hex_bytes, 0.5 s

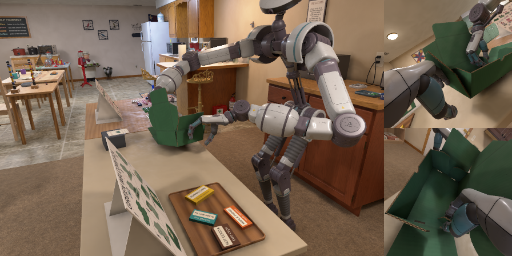R -166 543 1339, -3 100 -3, 31 -1 -95, 0, tips 23 45 153, 31 64 153, 6 62 151. L 26 485 1162, -48 88 -6, 87 48 10, 66, tips 21 -14 153, 31 -99 155, 6 -102 154. Base. Camera 586, -1 35 94, 100 2 0

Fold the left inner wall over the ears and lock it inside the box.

7F884A8297FC83E77EFFF8008008008008008008008008006EB8847577119D1C086DE8008008008027DF800800800800800800800
